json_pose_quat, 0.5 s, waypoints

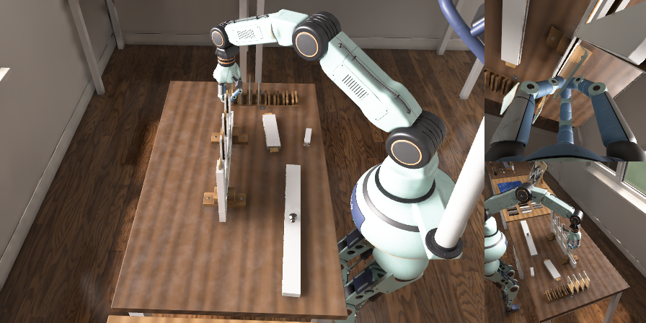R 504 -386 173, -1 3 -100, 100 -1 -1, 0, tips 0 -11 146, 6 4 145, -5 4 146. Base. Camera 414 805 1097, 2 -69 -72, -100 -3 0
{"arm": {"position": [0.504, -0.386, 0.173], "rotation": [0.015, -0.712, -0.702, -0.006], "gripper": 0.000, "thumb": [0.000, -0.011, 0.146], "index": [0.006, 0.004, 0.145], "middle": [-0.005, 0.004, 0.146]}, "base": [0.000, 0.000, 0.000]}

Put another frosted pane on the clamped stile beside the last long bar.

{"arm": {"position": [0.505, -0.385, 0.159], "rotation": [0.010, -0.711, -0.703, -0.007], "gripper": 0.021, "thumb": [0.000, 0.012, 0.132], "index": [-0.016, -0.013, 0.126], "middle": [0.016, -0.016, 0.125]}}
